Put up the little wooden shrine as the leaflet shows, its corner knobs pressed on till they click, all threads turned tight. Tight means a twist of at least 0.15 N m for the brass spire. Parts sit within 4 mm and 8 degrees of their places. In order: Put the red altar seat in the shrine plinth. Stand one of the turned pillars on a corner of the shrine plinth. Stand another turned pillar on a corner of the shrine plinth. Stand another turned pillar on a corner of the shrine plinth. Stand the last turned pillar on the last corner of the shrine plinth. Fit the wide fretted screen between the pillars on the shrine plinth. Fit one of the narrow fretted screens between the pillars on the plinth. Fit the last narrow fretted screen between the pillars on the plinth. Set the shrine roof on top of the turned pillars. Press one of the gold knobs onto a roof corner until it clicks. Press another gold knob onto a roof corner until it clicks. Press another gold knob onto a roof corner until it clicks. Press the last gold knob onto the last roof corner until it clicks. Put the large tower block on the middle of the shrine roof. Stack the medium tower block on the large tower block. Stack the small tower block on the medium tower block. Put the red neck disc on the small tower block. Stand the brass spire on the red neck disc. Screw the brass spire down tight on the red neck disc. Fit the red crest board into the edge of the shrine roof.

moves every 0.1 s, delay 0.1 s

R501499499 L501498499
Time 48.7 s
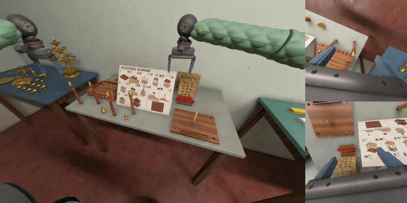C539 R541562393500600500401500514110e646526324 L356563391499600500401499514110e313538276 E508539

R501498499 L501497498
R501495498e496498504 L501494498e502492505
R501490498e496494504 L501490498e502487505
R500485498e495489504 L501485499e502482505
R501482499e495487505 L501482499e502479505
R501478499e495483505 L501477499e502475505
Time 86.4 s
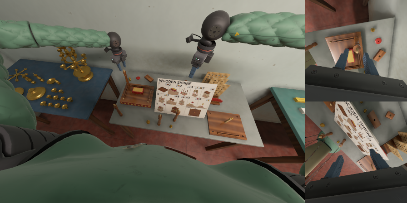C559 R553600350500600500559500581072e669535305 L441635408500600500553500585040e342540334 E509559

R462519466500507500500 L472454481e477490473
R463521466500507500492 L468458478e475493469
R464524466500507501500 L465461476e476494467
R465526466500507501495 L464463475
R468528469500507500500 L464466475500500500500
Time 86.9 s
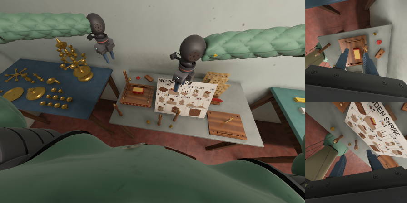C559 R534612333500600500569500573051e656541321 L425612398500600501552500585040e328536315 E509559

R469531470500507500500 L463467474
R471535473500507500500 L461470473
R474540475500507500500e469534524 L459471472
R479543479500506501500e473536517 L459473472
R484545483500505501500e478536512 L459475471
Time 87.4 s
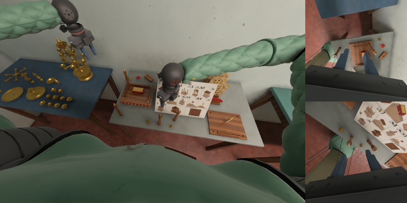C559 R519629321501600500577499564051e642553333 L407599386500600501552499585040e318540295 E509559

R491543489500504500500 L459479470
R496536494500503500500 L457480471
R499525497 L456485470
R501516498 L457490470
R501506500 L463500474
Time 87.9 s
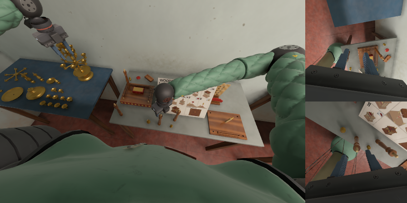C559 R514650316500600500581500559051e636570336 L382588370500600501552499585040e309551265 E509559

L470509479
L482512487
R501499499 L493511495
L500506499
hold
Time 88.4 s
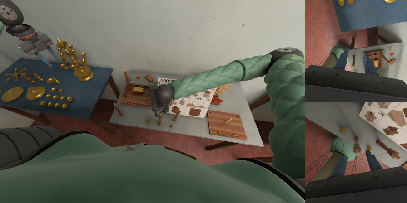C559 R515651317500600500581500559051e636570337 L371592364500600500552500585040e308555255 E509559

L501498498
hold
hold
hold
R502499499
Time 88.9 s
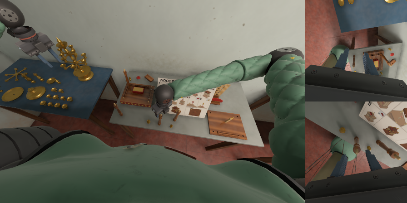C559 R515651316500600500581500559051e636570336 L370593364500600500552500585040e308555254 E509559

R503499499
hold
hold
hold
R501505498
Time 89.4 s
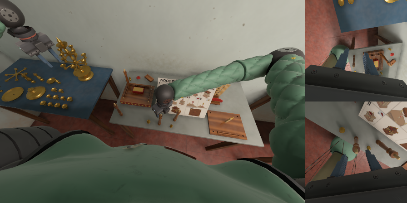C559 R515651316500600500581500559051e636570336 L371593364500600500552500585040e308555255 E509559

R501513498e496508500
R501524499e495514499 Le500501507
R501532500501500501500e496520497
R501535499e496521497
R501531499
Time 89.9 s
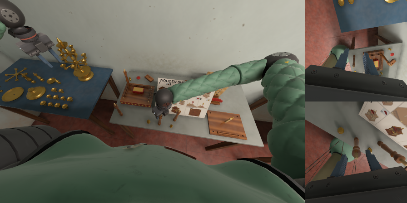C559 R515663316500600500581500559051e636578335 L371593364500600500552500585040e308556255 E509559

R501522499
R501513498
R500505499
R500501499
hold
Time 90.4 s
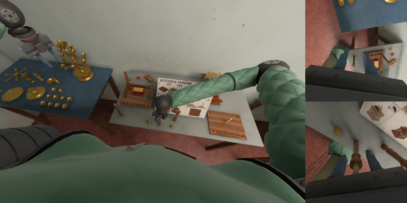C559 R515672316500600500581500559051e635583334 L370593364500600500552500585040e308557255 E509559

R501498499500500500460
R501499499500500500460
R501499499500500500460
R501499499500500500460
R501499499500500500475
hold
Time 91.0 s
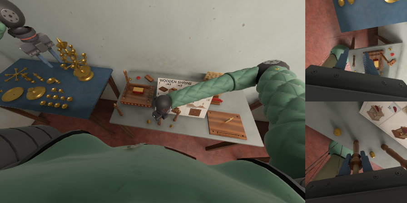C559 R515672317500600500581500559025e635583334 L371593364500600500552500585040e308556255 E509559

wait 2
R500492499
R499484500
R496472509e495481508
R491464518e492474512
R486463529e488473514
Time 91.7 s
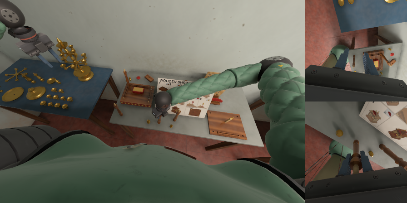C559 R513662321500600500581500559025e634576336 L370593364500600500552500585040e308557255 E509559

R482468537e483476515
R479473543
R478477543
R479481544
R478485546
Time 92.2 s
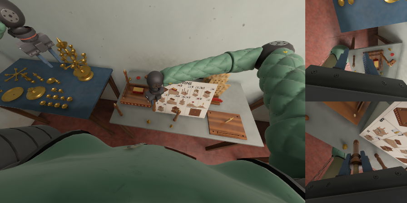C559 R502649342500600500581500559025e626566343 L371593364500600500552500585040e308556255 E509559

R478492546e473494514
R479500542
R485510530
R491518518
R497519507
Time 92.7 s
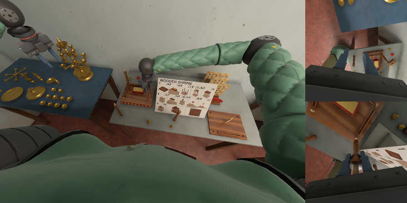C559 R493651361500600500581500559025e616566348 L371593363500600500552500585040e309556254 E509559

R501514501
R502507499
hold
hold
hold
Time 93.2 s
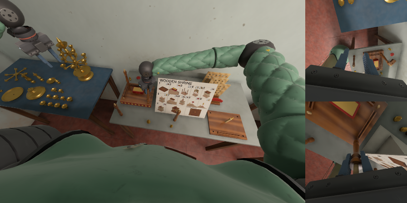C559 R493655362500600500581500559025e615569348 L371593363500600500552500585040e308557254 E509559

R501499498
R500500498
R500502498
R501503499
R501504499
